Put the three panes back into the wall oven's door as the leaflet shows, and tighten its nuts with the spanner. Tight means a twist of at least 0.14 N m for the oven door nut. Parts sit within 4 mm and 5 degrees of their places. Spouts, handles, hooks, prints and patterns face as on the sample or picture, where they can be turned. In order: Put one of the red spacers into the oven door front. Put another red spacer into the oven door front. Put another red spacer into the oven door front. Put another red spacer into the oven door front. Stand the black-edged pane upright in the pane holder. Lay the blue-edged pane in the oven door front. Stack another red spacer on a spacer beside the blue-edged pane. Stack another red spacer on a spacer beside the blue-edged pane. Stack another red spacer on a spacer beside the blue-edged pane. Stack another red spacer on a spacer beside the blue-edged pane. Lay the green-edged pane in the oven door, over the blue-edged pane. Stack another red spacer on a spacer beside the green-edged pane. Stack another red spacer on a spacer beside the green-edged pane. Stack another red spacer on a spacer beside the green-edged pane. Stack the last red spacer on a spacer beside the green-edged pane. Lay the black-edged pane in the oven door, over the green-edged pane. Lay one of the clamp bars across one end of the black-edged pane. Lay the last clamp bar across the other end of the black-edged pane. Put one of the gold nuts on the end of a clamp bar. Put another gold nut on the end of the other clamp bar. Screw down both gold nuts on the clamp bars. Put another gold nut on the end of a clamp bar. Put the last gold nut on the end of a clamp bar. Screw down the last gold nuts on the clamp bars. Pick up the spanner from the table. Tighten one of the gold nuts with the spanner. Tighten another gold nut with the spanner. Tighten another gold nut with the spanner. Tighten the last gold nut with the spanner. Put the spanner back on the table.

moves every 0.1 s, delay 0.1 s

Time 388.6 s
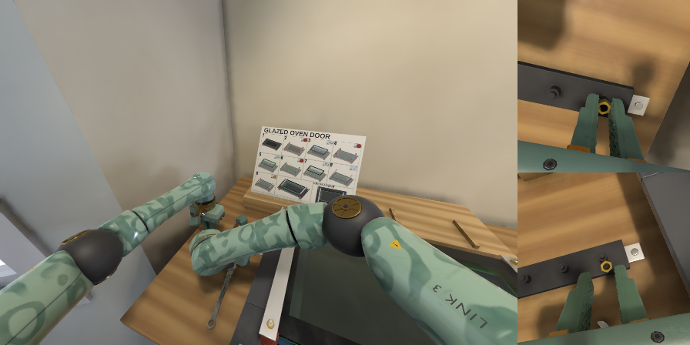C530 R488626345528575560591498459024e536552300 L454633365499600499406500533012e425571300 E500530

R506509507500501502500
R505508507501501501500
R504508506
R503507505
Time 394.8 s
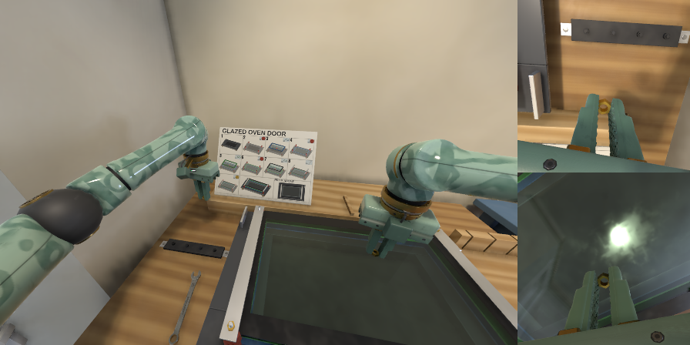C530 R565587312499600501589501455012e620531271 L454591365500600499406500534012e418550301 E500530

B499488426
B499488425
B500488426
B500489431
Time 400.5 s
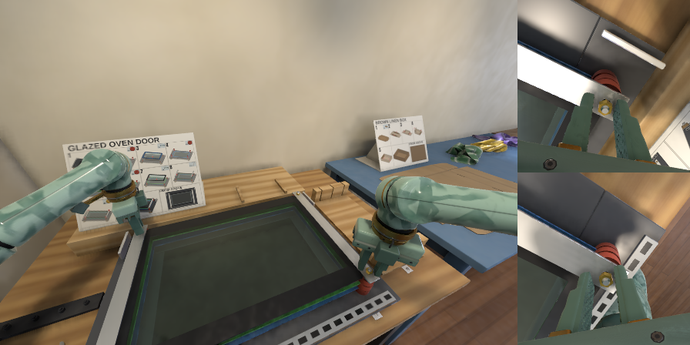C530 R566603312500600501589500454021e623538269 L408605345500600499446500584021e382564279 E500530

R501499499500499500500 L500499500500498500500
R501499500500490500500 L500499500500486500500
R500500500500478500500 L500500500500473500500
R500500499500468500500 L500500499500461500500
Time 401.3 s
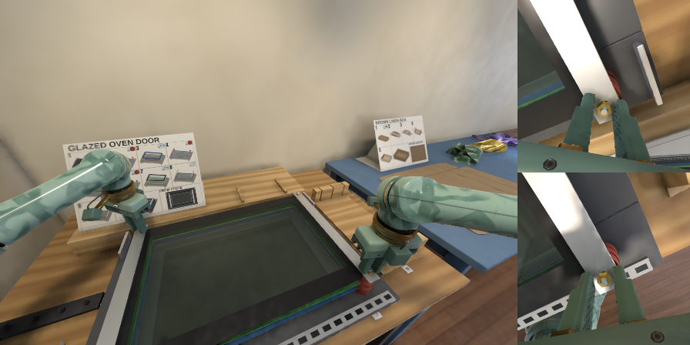C530 R566603312500600501599500514021e624541268 L408605345500600500402500522021e381561279 E500530

R500499500500459500500 L500499500500450500500
R500499500500460500500 L500499499500450500500
R500500499500460500500 L500500499500449500500
R500500499500459500500 L500500500500449500500
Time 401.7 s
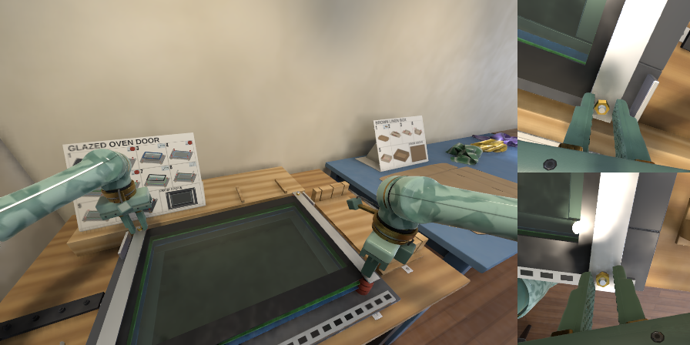C530 R566603312499600501572500570021e624544268 L408605345499600500415499447021e380557279 E500530

R499500499500459500500 L500499499500449499500
R500499500500459500500 L500499499500448500500
R500499499500459500500 L500499500500449500500
R500500499500460500500 L500499500500449500500
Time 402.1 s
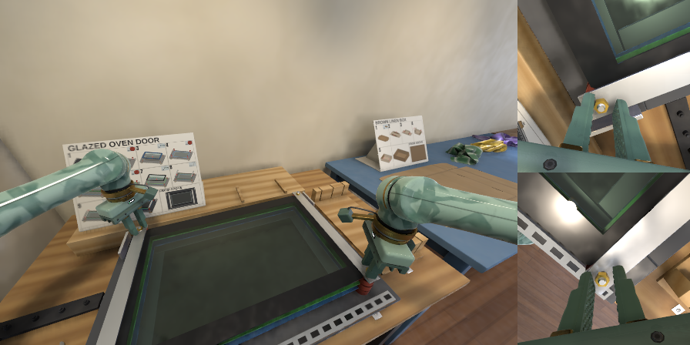C530 R566603312499600501516499599021e624547268 L408605345500600500479500402021e380554279 E500530

R500500500501459500500 L500499499500449500500
R500500500501459500500 L500500499500449500500
R500499499500460500500 L500500500500449500500
R499499499500459500500e499502501 L499499500500448500500
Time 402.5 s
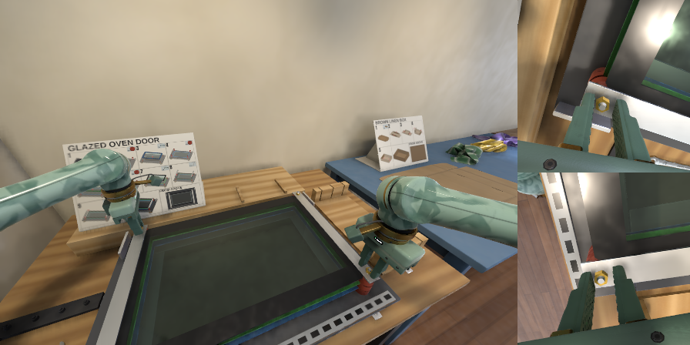C530 R566603312499600501455499589021e624549268 L408605345500600500554500416021e379551279 E500530

R500500499500459500500 L500499499500449500500
R500500499500459500500 L500499499500450500500
R500500499500459500500 L500500499500448500500
R500500500500460500500 L500499500501449500500e499490499
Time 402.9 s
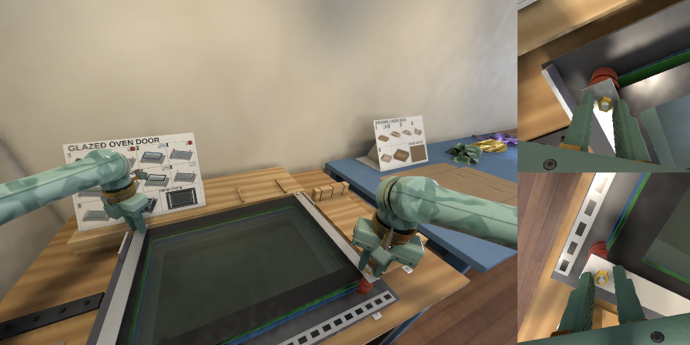C530 R566603312500600500411499545021e624551268 L407605345499600499598500480021e379548279 E500530

R500499500501459500500 L500499500501449500500
R500499499501458500500 L500499499500448500500
R500499499500460500500 L500500499500450499500
R500500499500466500500 L500499500500457499500
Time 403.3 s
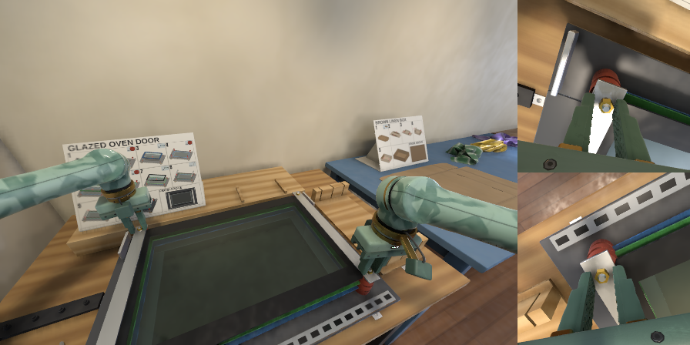C530 R565603312500600501401500484021e623554268 L407604345499600500584501555021e379544279 E500530

R500500499500474500500 L500499499500467500500
R500499500500485500500 L501499500500481500500
hold
hold
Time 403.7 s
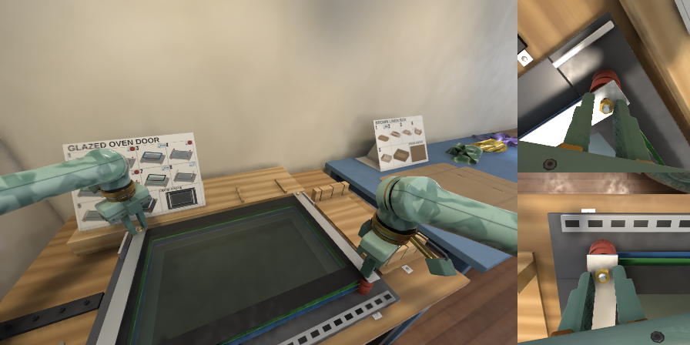C530 R566603312500600501416500446021e623556268 L408604345500600500546500589021e379543279 E500530

hold
R500500499 L500499499
R500500498500500500497 L499499499500500500497
R501500498500500500496 L499499499500500500496
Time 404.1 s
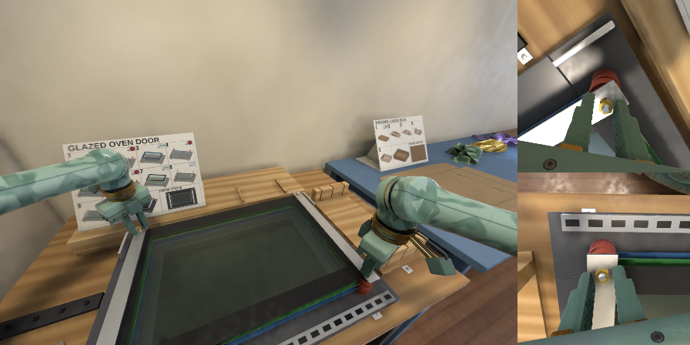C530 R565603311500600501416500446019e623556268 L408604345500600500546500589021e380543279 E500530

hold
R500500500500500500497 L500499499500500500497
hold
R500499499500500500497 L499499498500500501497
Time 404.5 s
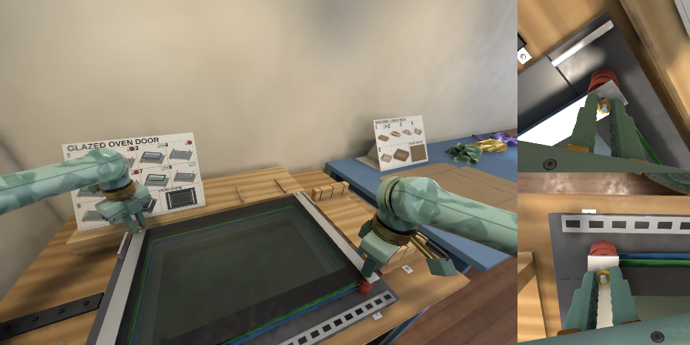C530 R566603311500600500416500446014e623556268 L408604345500600500546500589014e379543279 E500530

hold
hold
R500499499500502500500 L499499498500502500500
R500499499500513500500 L499499498500513500500
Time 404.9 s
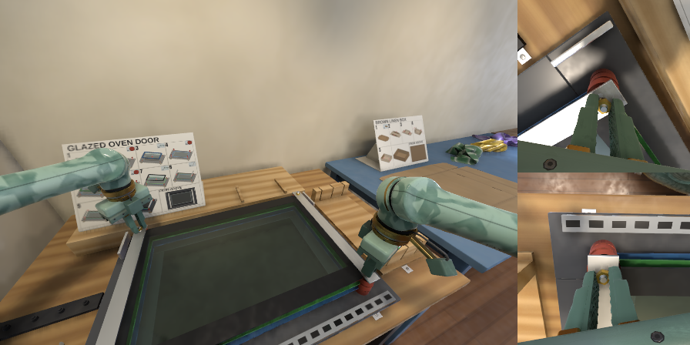C530 R566603311500600500416500446012e623556268 L408604345500600500546500589013e379542279 E500530

R500499499500525500500 L499499498500526500500
R499499499500536500500 L499499497499538500500
R499499499500544500500 L499499497499546501500
R499499498500548500500 L499499497500550501500
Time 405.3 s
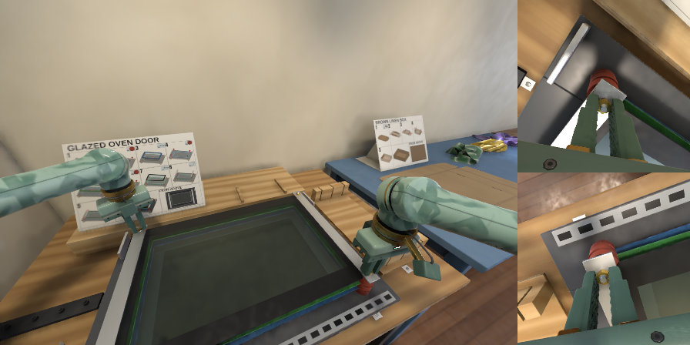C530 R566603311500600500401500487012e623554268 L408604345500600500580500560013e379544279 E500530

R499499498500548500500 L499499498500551500500
R499499498500548500500 L499499497499550500500
R498499498500548500500 L499499497499549500500e500503500
R498499499500548500500 L499499497499550501500
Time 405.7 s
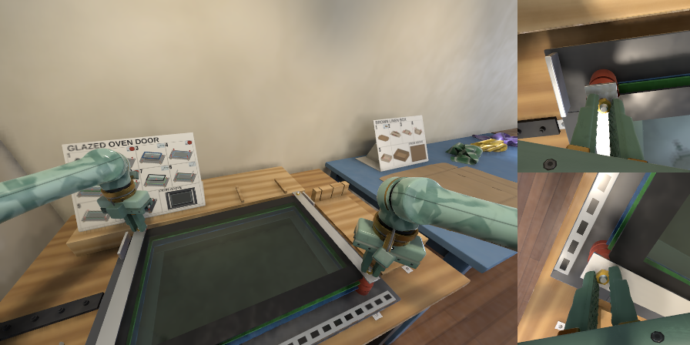C530 R566603311500600501418499558012e624551267 L408604345500600500599500488013e379547278 E500530

R498499499500547500500 L499499498500550501500
R498499499500547500500 L499499498500550500500
R497499499500548500500 L499499498499551500500
R497499499500547501500 L499500498499550500500
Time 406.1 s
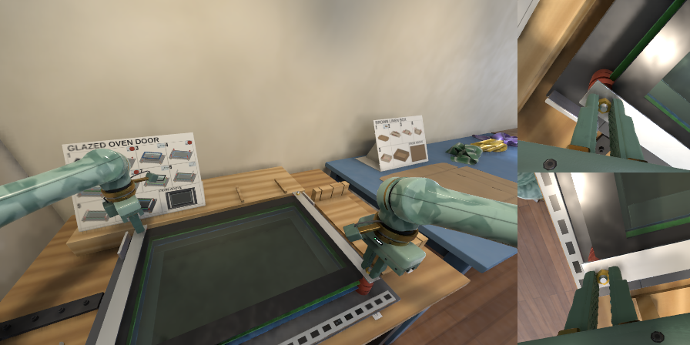C530 R566603311500600501478499598012e624548268 L408604345500600500564500423013e379550278 E500530

R497499499501548501500 L499500498499551500500
R497499500500549500500 L499500498500551501500
R497499500500548501500 L499500498500550500500
R497499500501547501500 L499500497499550500500
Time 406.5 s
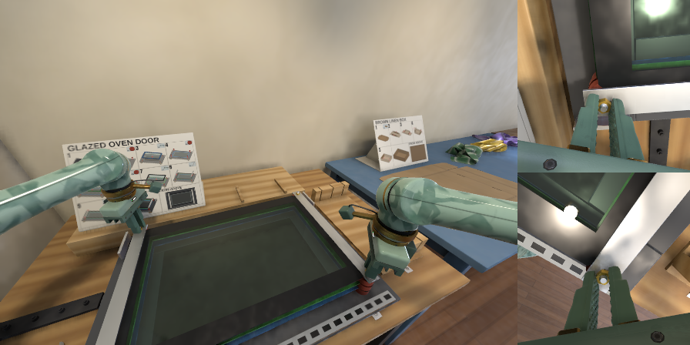C530 R566603311500600500550500587013e624546268 L407604345500600501492500400013e379553279 E500530

R498499500501547501500 L499500497499550500500
R498499500500548501500e500490500 L499500497500550500500
R498499501500548500500 L499500497500550500500
R498499501501548500500 L499500497499550501500
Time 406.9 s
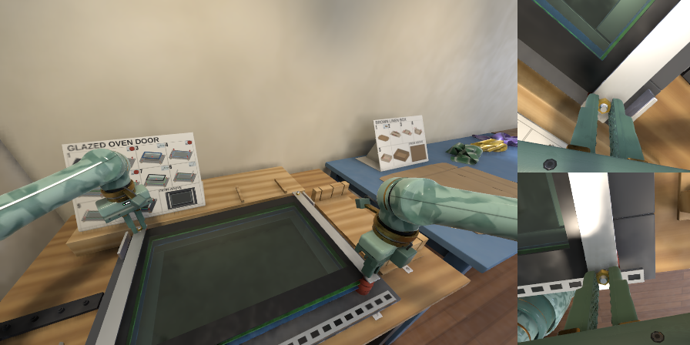C530 R566603311500600500595500531012e624542268 L408604345500600501425501433013e380556278 E500530

R498499501501548500500 L499500497499550501500e502503501
R498499501501548501500 L499500498499550500500
R498499501501548501500 L499500498499550500500
R499499501501548500500 L499500497499550500500
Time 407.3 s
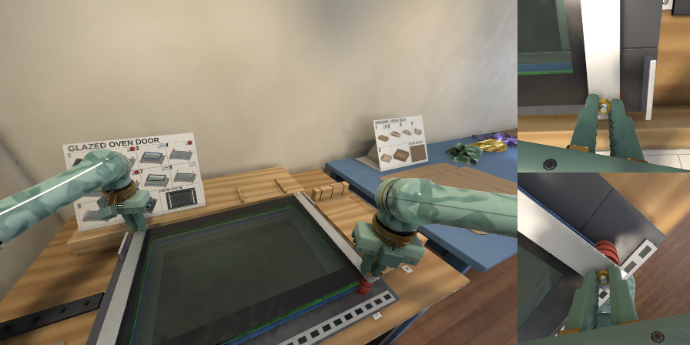C530 R565604311500600500591500459012e623539269 L408605345500600500400500503013e381559279 E500530

R499499500501546500500 L499500497500549500500
R499499500501540500500 L499500498500543500500
R499499500501531500508 L499500498499533501508
R499499500501517500500 L499500497499518501500
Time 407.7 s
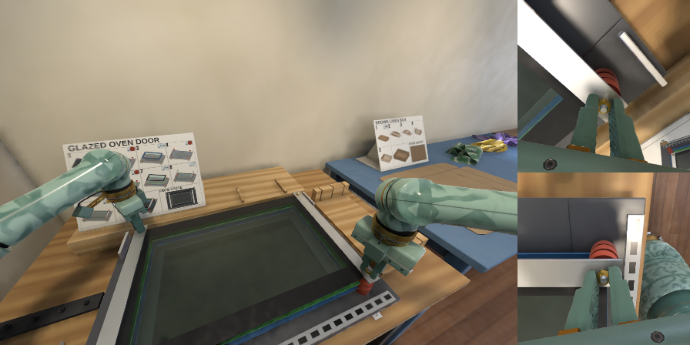C530 R565604311500600500548500412012e623536269 L408605345500600500424500565013e382563279 E500530

R499499500 L499500498499506500500
hold
R500500500500498501500 L500499500500498500500
R500500500500486500500 L500499499500486500500
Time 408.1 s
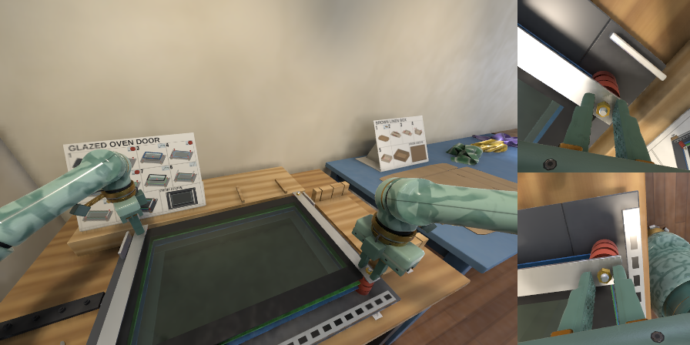C530 R565604311500600501540501408020e623536269 L407605345500600499431501573021e382563279 E500530

R500499499500473500500 L500499499500473500500
R500499499500461500500 L500499500500461500500
R500500499500452500500 L500499500500453500500
R500500500500449500500 L500499499501449500500
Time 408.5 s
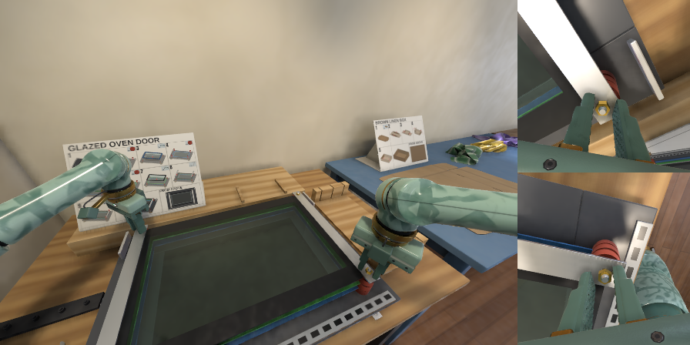C530 R565604311500600501577501436020e623537269 L407605345500600499406500533021e382561279 E500530

R500499500500449500500 L500500499501449500500
R500499499500449500500 L500500500500449500500
R500500499500449500500 L500499500500449500500
R501500500500449500500 L500499499500448500500
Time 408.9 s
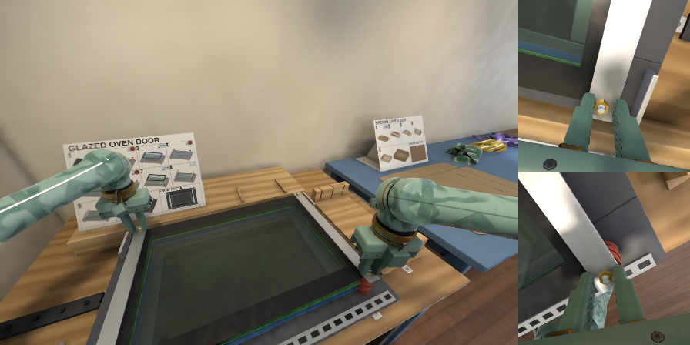C530 R565604311500600501600500510020e623541268 L407605345500600500410499456021e380558279 E500530

R500499500500449500500 L500499499500449500500
R500499499500449500500 L500500499500449500500
R500500499500448500500 L500499500500448500500
R500500499500448500500 L500499500500449499500
